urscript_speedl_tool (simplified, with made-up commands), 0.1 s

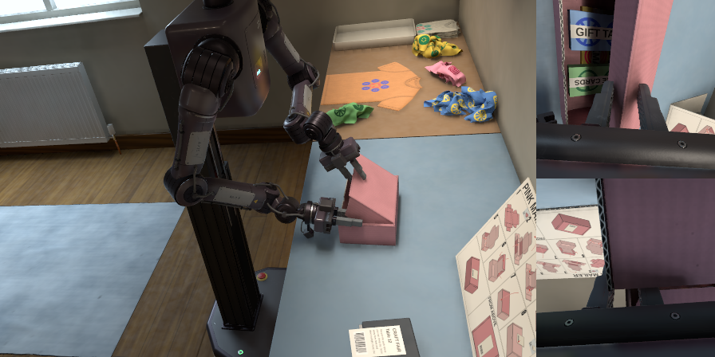R 112 933 1112, 96 14 -23, 23 2 97, 22. L 129 867 1224, 47 88 -9, 86 -48 -17, 26. Base. Camera 1022, -9 56 82, 99 16 0

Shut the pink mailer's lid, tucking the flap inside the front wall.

right: speedl(in_tool([-0.007, -0.001, -0.163, -0.09, 0.09, -0.02]), a=5)
right: rq_move(203)
left: speedl(in_tool([0.000, 0.000, 0.000, 0.00, 0.00, 0.00]), a=5)
left: rq_move(200)
set_base([0.000, 0.000, 0.00])
